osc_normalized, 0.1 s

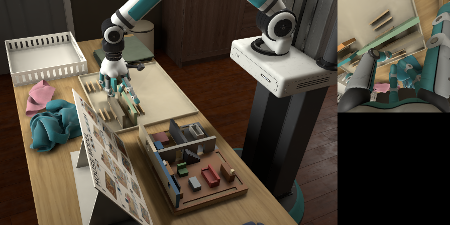R 641 -143 130, 0 -6 -100, 99 14 -1, 24, tips 0 -20 147, 112 -36 130, 12 16 147, -12 16 146, -112 -36 130. Base. Camera 920 954 867, -34 -73 -60, -92 40 3

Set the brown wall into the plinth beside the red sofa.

[0.001, -0.014, -0.026, -0.004, -0.001, -0.028, 0.70, 0.000, 0.000, 0.000, 0.000, 0.000, 0.000, 0.000, 0.000, 0.000, 0.000, 0.000, 0.000, 0.000, 0.000, 0.000, 0.000, 0.000, 0.000]
